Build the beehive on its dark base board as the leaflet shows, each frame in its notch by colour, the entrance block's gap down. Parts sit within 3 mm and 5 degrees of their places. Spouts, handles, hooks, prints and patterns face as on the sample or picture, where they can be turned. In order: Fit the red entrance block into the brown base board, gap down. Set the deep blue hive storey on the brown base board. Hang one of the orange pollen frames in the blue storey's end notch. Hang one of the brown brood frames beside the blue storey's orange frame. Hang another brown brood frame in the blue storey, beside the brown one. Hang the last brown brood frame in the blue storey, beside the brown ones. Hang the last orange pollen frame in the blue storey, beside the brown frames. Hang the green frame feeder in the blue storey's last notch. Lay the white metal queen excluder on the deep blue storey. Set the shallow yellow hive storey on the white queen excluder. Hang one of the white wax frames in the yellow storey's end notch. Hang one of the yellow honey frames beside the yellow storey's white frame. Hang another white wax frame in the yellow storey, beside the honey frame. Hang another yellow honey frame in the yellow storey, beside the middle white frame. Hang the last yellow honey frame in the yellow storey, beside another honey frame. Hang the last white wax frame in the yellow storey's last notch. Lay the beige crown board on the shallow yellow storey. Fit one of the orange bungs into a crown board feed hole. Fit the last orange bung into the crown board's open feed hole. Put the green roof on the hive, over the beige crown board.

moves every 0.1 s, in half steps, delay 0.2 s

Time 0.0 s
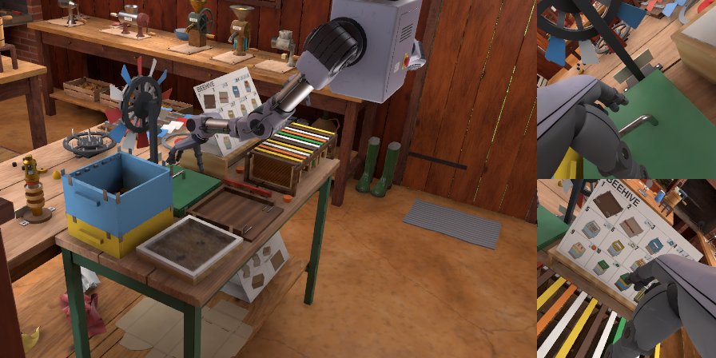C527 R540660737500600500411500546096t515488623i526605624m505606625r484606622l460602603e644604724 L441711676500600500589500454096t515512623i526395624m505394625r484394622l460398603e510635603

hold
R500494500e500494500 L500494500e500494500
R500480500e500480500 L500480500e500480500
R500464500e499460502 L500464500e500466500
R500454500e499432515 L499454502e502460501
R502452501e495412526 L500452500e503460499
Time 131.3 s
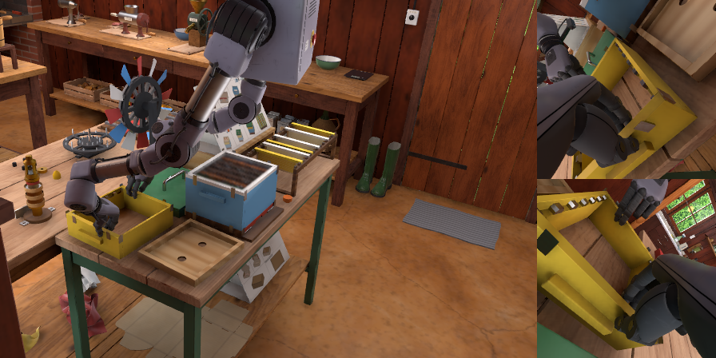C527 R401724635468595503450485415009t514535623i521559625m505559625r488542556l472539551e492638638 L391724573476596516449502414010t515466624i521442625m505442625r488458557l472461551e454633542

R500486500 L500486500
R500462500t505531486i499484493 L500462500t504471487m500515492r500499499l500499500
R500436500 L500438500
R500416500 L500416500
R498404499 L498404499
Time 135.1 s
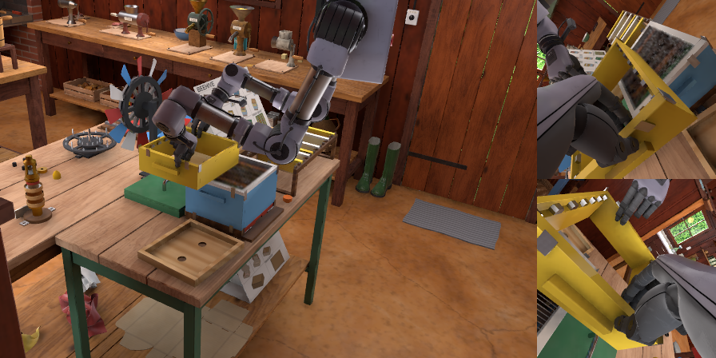C527 R457674664468595501454486412009t515535624i521559625m505559625r488543555l472540551e552639657 L450673601475596515454502411009t515466624i521442625m505442625r488457555l472460551e522636566

B456474500
B462478500
B469482500
B477486500
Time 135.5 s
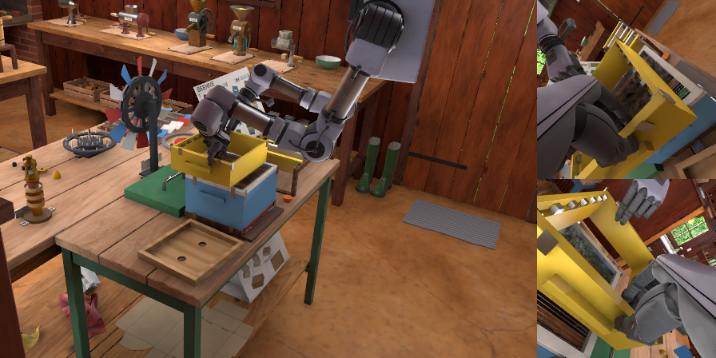C527 R480674671468595501455486412009t515535624i521559625m505559625r488543555l472540551e576639665 L473673608475596515454502411009t515466624i521442625m505442625r488457555l472460551e546636573

B486491500
B494496500
R496498499498500499500
hold
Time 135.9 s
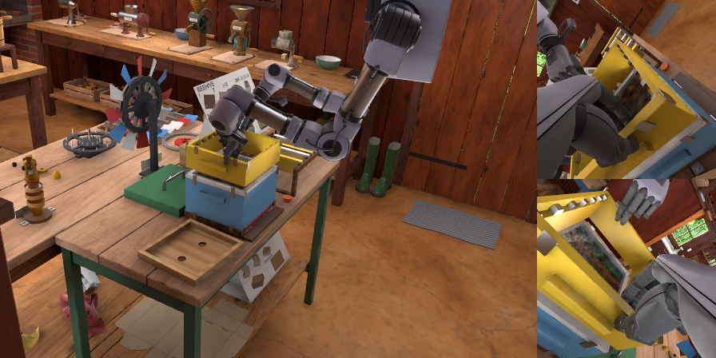C527 R490674674468595501455486412009t515535624i521559625m505559625r488543555l472540551e588639669 L483673612475596515454502411009t515466624i521442625m505442625r488457555l472460551e558636577

hold
hold
R497510501501500498500 L497512501501500498500
R497522503 L497526503
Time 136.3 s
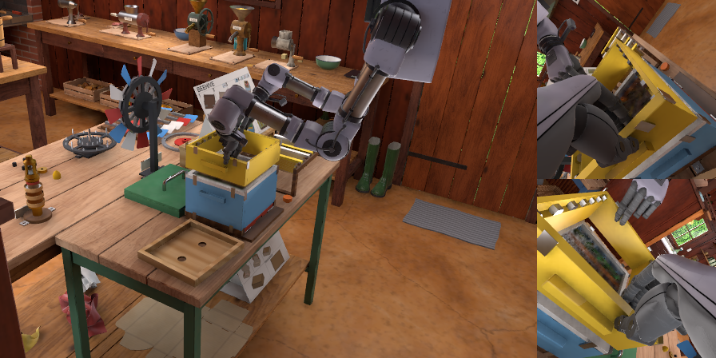C527 R489674674468595501455485412009t515535624i521559625m505559625r488543555l472540551e588639669 L482673612475596515454502411009t515466624i521442625m505442625r488457555l472460551e558636577

R497524503501500498500 L497526503501500498500
R499518502 L499518502
R498510499 L498510499
R501506498t504523491i499488496m500487494 L501506498t504478492i499512496m500511495
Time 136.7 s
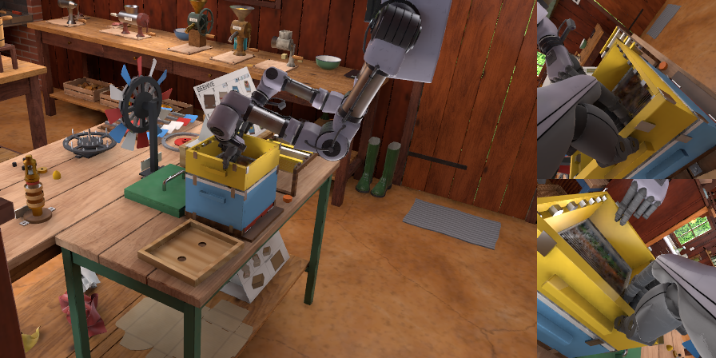C527 R489678675470595501454487412009t515535624i521559625m505559625r488543555l472540551e587639670 L482678612477596516454503411009t515466624i521442625m505442625r488457555l472460551e558636577

R501504498t501508498i500496499m500495498 L501504498t501492498i500504499m500504499
Rt500499500i500501500m500501500 Lt500501500i500499500m500499500
hold
Ri500501500m500501500 Li500499500
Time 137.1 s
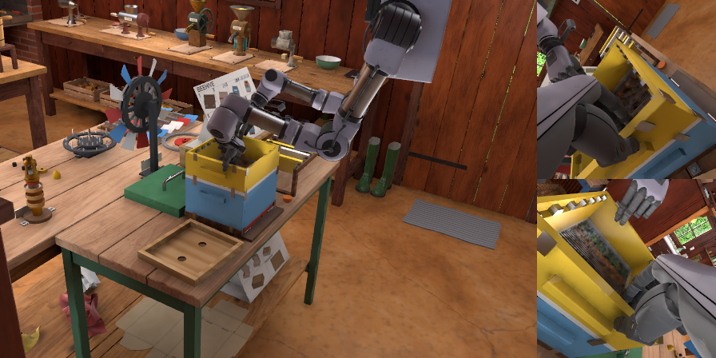C527 R489679674469595501454486412011t515534624i522559625m505560625r488543555l472540551e587638669 L482679612476596516454503411011t515467624i521441625m505441626r488457555l472460551e558636577

R502500501t500500499i500501500 L500500500t500500499m500499500
Rt500498500i500503500m500503500 Lt500502500i500497500m500497500
Rt500495500i501505500m500505500r500499503l500499502 Lt500505500i501494500m500494500r500501503l500501502
Rr500499505l501498505 Lm500495500r500503506l500501504
R500496500i500502500m500502500r500499506l501498505 L500494500t500502501i500497500m500498500r500502507l500501504
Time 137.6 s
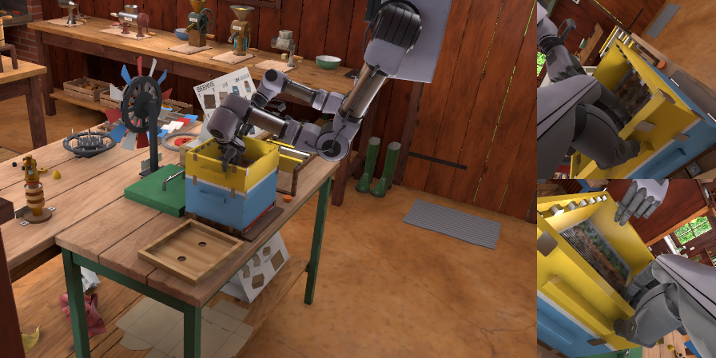C527 R489679674469595501454486412016t515532624i522562625m505563626r488543556l472540551e587639669 L482679612477596516454503411016t515469624i522438625m505438625r488457555l472460551e558636577

R500476500t500500501r500499506l500499505 L500472500r500501506l500501504
R503456503m500499499r500499506l500500505 L501448498500498500500r500500504l500501504
R518456521499500497500m500499500r500499504 L501436485501488496500r500500503l500501503
R538472543498500493500m500499500 L501438473502476494500l500501502
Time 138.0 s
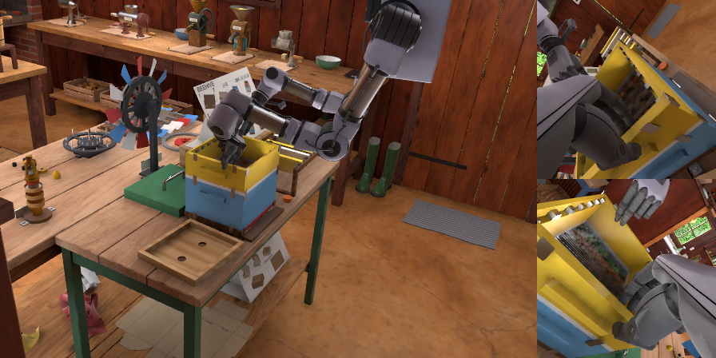C527 R489676674469595501454486412023t514528624i522565625m505566626r489541563l473538557e587639669 L482675612476596515454503411023t515472625i522434625m505435625r489460563l473461556e558636577

R552500561498498489500 L503452463503468492500
R560524570496498488500 L502468458505464491500
R562534571496498488500 L501474456505464491500l500500501
R562534571498498489500 L502474454503464491500
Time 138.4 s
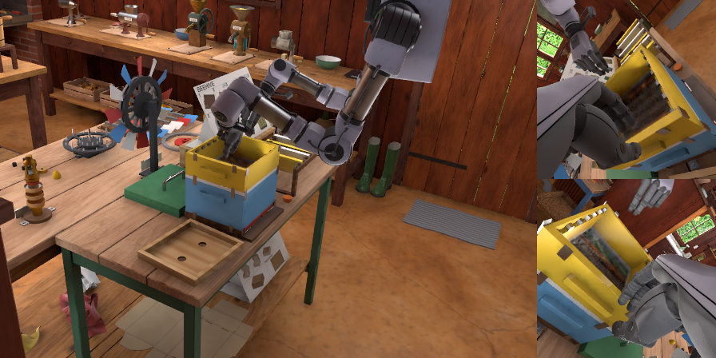C527 R498672685475597500454488412022t514529625i522565625m505565625r489540566l473538560e592639679 L482663605478597513472506404023t515472625i522434625m505435625r489460566l473462559e559637572

R561534573498500489500 L501474456503464492500
R562534571498500489500 L503476456503464492500
R562534571498498489500 L501476456505464493500
R562536571496498488500 L499474455505462493500
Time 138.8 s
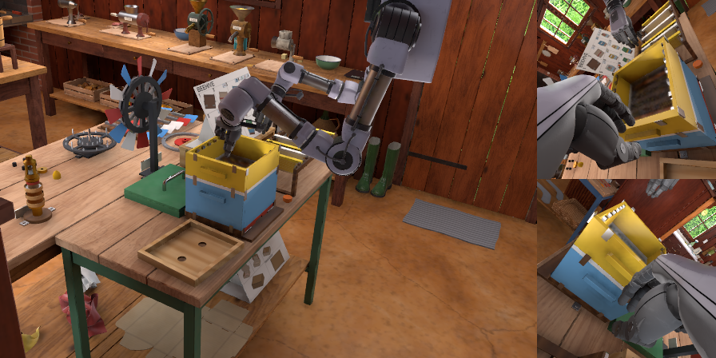C527 R512680700484599497454490412022t514529625i522565625m505565625r489540566l473538560e604637699 L483657595481598510500510400023t515472625i522434625m505435625r489460566l473462560e563638558

R562536571495500490500 L501474456503462491500
R560536570497500490500 L501474456503464491500
R552546561499498491500 L501474456503464492500
R543558547499498491500 L502474454503462492500
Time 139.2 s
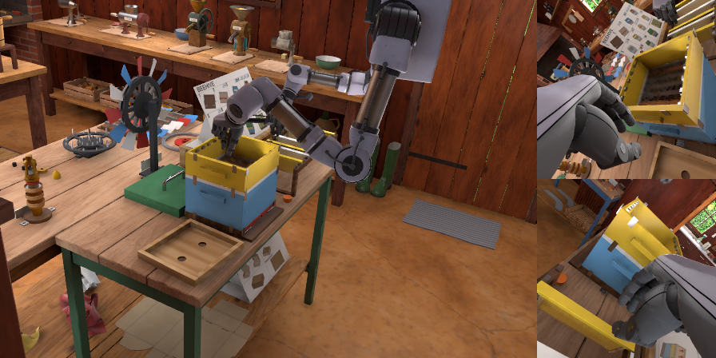C527 R527688716492600494454491412022t514529625i522565625m505565625r489540566l473538560e613630714 L483651585485599507529512405023t515472625i522434625m505435625r489460566l473462560e567637544

R526556528 L502472454505462493500
R509546510 L502474454505464493500
R502526501 L501476456503464492500
L500476458503466492500
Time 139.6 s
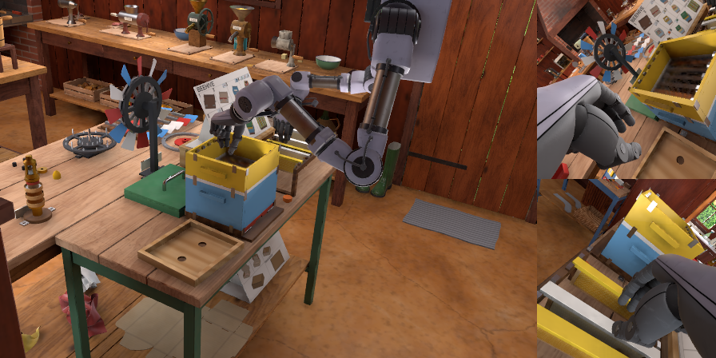C527 R534699725497600493454492411022t514529625i522565625m505565625r489540566l473538560e614627719 L484645575488599507555512417023t515472625i522434625m505435625r489460566l473462560e571633530

R499500502 L501480468502472494500
L501486475501480496500
hold
L499498496501498498500
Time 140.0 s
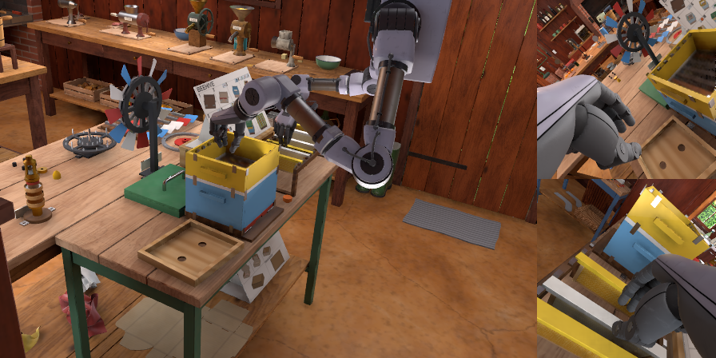C527 R534702724497600493454493411022t514529625i522565625m505565625r489540566l473538560e612628718 L484641567492599506573510433023t515472625i522434625m505435625r489460566l473462560e573626516

hold
hold
R500516500
R502530501
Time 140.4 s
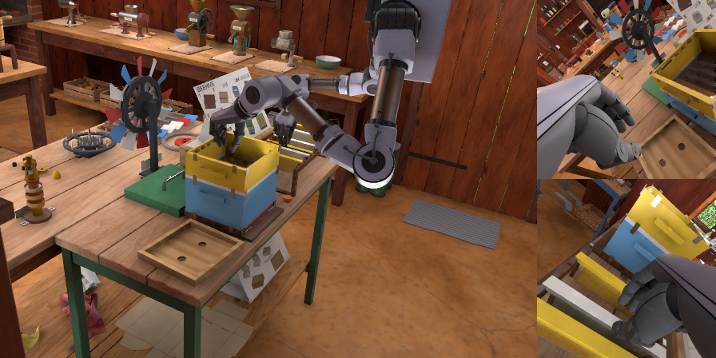C527 R534702725497600494454493411022t514529625i522565625m505565625r489540566l473538560e612628717 L484640566493600507575510434023t515472625i522434625m505435625r489460566l473462560e573624513

R500530500
R500524500t501503500i500499500m500498500
R498514499t500506500i500495500m500495500
R500506500t500506500m500495500
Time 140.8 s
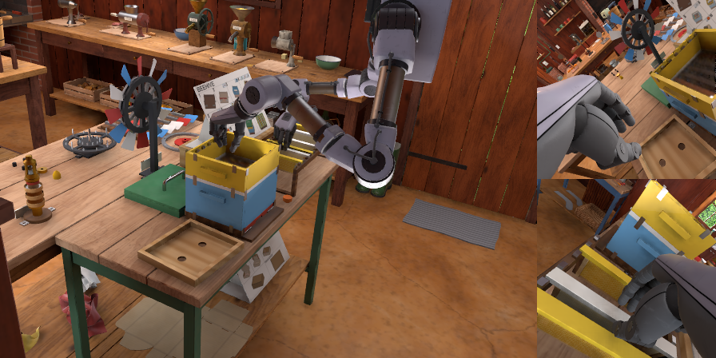C527 R535707725497600494454493411021t515529625i522565625m505565625r489540566l473538560e610630716 L484640566493600507575510434023t515472625i522434625m505435625r489460566l473462560e573624513

Rt500502500i500495500m500497500
Rt501508497i500498499m500497498
Rt502519493i499492497m500491496r500500498l500500498
Rt503530488i499487495m500486494r500500497
R500498500t504531486i499485494m500484492r500500497l500500497
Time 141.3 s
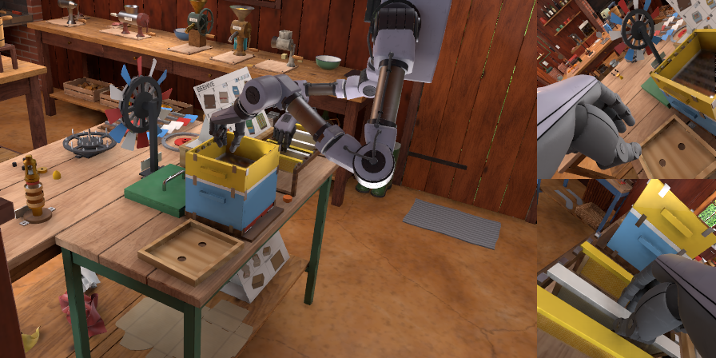C527 R534708725497600494454493411014t515533625i522562625m505562625r489540566l473538560e608630715 L484640566493600507575510434023t515472625i522434625m505435625r489460566l473462560e573624513

R500478500r500500497
R500452500r500500497l500500498
R499426502m500485493r500500497l500500498
R496410499r500500497l500500498
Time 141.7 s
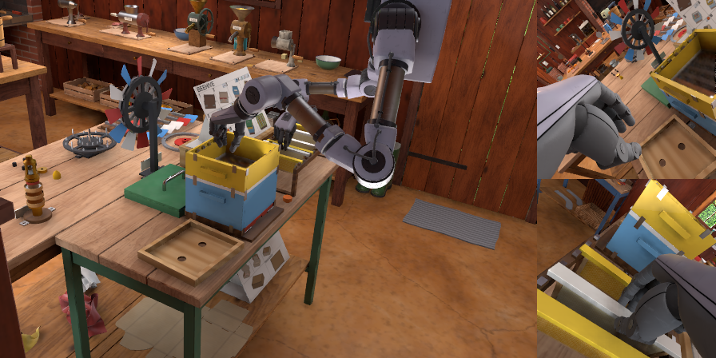C527 R535705725497600494454493411012t514534624i522561625m505561625r489540562l473538557e610630716 L484640566493600507575510434023t515472625i522434625m505435625r489460566l473462560e573624513

R481412489498504499500
R462418476498506499500r500501497l500501498
R443434465500508500500
R430446458500510500500
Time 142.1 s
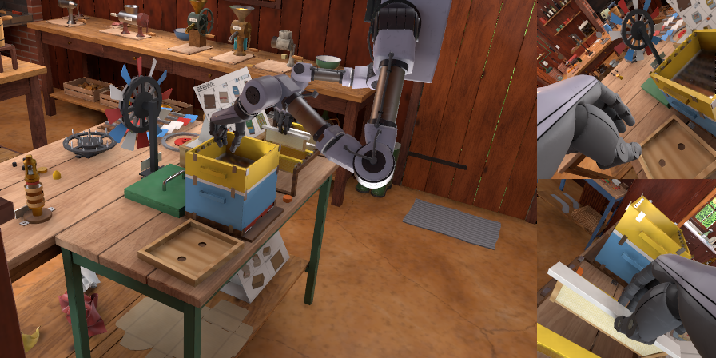C527 R532687723497600494453493412012t514535624i522562625m505561625r489540559l473538554e616625722 L484640566493600507575510434023t515472625i522434625m505435625r489460566l473462560e573624513

R423450453498512499500r500501499l500501498 L501500498
R423452455500512500500
R424454456500510500500
R427452455500510500500
